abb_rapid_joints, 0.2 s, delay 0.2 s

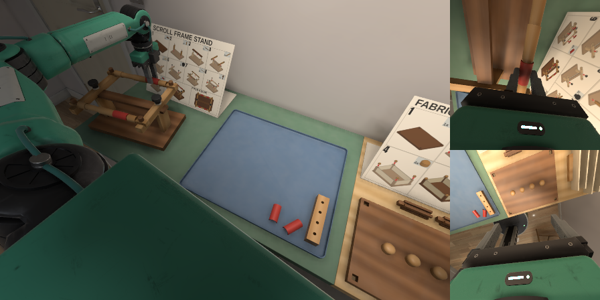R joints 116 65 -93 118 -70 103 -125, 462 -319 387, 0 0 -100, 0 -100 0, 110. L joints 70 81 -72 76 -94 88 -78, 516 703 177, -1 3 -100, 95 30 0, 25. Torso joints 667. Base. Head 37 53. Camera 114 45 650, 48 36 -80, 60 -80 0
T_ROB_R: MoveAbsJ [116.5,65.1,-93.4,118.4,-70.1,102.6,-124.8], vmax, fine, tool0;
T_ROB_R: g_MoveTo 110.0;
T_ROB_L: MoveAbsJ [69.8,80.9,-71.9,76.0,-94.5,87.9,-77.7], vmax, fine, tool0;
T_ROB_L: g_MoveTo 25.1;
Set_torso [666.9];
Set_base [0.0,0.0,0.0];
Set_head [36.6,52.8];

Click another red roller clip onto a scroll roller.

T_ROB_L: MoveAbsJ [69.9,81.0,-71.7,75.4,-94.5,88.2,-78.4], vmax, fine, tool0;
T_ROB_L: g_MoveTo 1.4;
Set_head [36.5,52.8];
